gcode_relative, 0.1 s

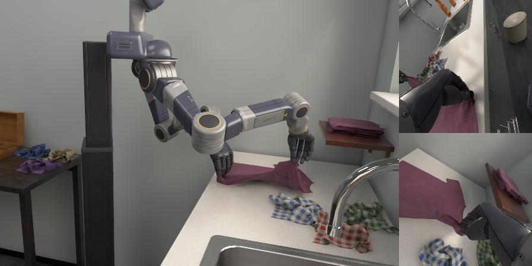R 550 -320 1054, 0 0 -100, 72 70 0, 0, tips 15 43 124, 22 51 126, 7 50 126, -13 47 122, -28 49 109. L 330 -156 949, 11 2 -99, -6 100 2, 0, tips 15 -49 123, 17 -63 126, 4 -44 124, -13 -47 122, -28 -48 109. Base. Camera -73 -1368 1442, 25 93 -25, 97 -24 5

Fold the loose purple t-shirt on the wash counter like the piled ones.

T2 G91 G1 X-1.2 Y-0.1 Z0.5 A-0.1 B0.9 C-3.1 S0.4
